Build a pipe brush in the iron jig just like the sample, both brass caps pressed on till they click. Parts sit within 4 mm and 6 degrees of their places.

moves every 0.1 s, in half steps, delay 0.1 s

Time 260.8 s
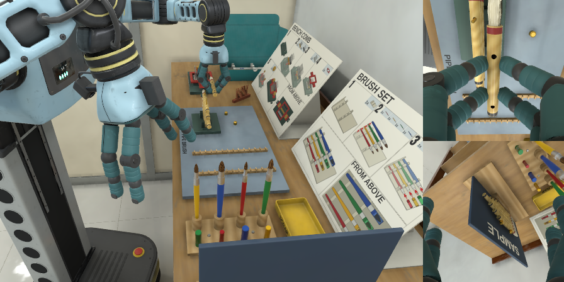C535 R483571339526597496546491588112t519434631i519566631m481566631r481434631e410545300 L504606476502600500599498511007t519512630i519488630m481488630r481511630e462565537

L489510512t500488495
hold
L498506501
hold
hold
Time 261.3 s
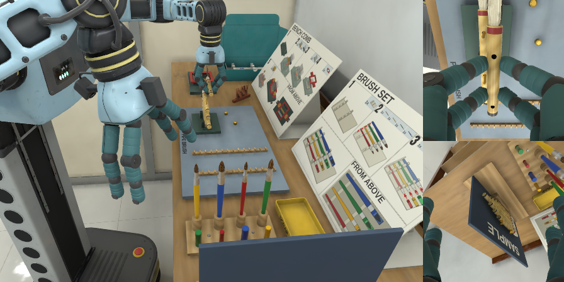C535 R484571338526597496546491588112t519434631i519566631m481566631r481434631e410545300 L502608478501600500599499511007t519512630i519488630m481488630r481511630e458564540

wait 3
L499502498
hold
hold
L500500500
hold
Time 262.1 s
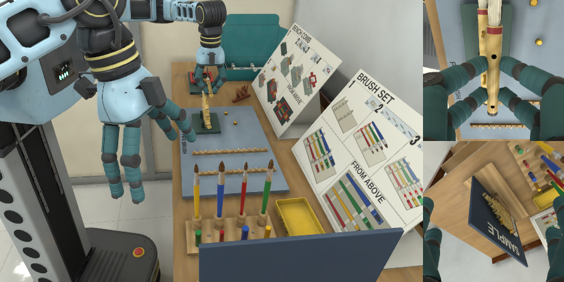C535 R484571338526597496546491588112t519434631i519566631m481566631r481434631e410545300 L503608477501600500599499511007t519512630i519488630m481488630r481511630e458564540

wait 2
L490502507501500502500
L480506513501498504500
L478510514
L481512510
L488512508
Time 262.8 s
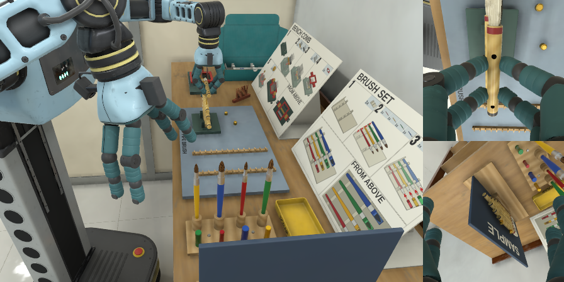C535 R484571338526597496546491588112t519434631i519566631m481566631r481434631e410545300 L500609479499600500599501512007t519512630i519488630m481488630r481511630e457564541

L492514503
L497518502
L498520501
L498514501
hold
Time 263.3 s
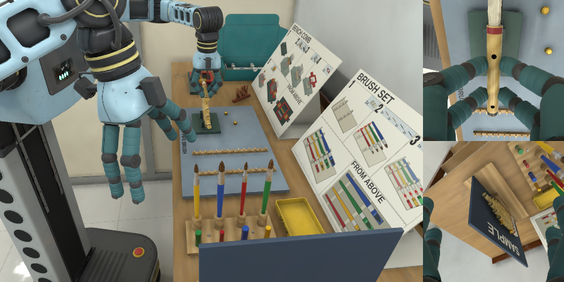C535 R484571338526597496546491588112t519434631i519566631m481566631r481434631e410545300 L499613480499600500599501512007t519512630i519488630m481488630r481511630e455564542

hold
hold
L498514501
L498524501
L498524501
hold
